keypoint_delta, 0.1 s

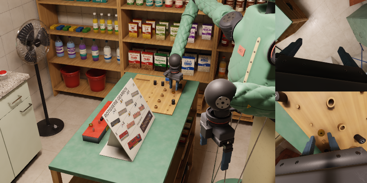R 224 1080 1901, 0 100 0, -78 0 62, 38. L 214 649 731, 0 100 0, 33 0 -94, 110. Base. Camera 1135, -1 50 86, 100 3 0

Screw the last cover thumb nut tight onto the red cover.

R501505500 L500500500 B500500500
